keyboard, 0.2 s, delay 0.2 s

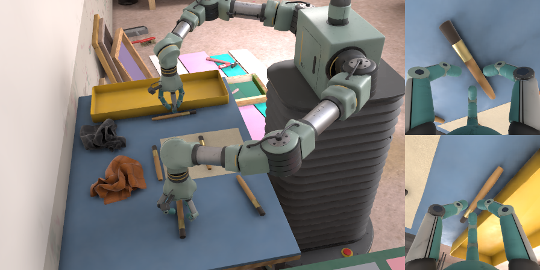R -162 900 1320, 0 100 0, -23 0 97, 21, tips 0 -19 147, 16 9 147, -16 10 147. L -110 948 826, 0 100 0, -99 0 -11, 43, tips 0 30 133, 26 -15 132, -26 -15 132. Base. Camera 961, -3 62 78, 100 5 0

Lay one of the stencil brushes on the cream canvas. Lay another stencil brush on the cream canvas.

L> f1
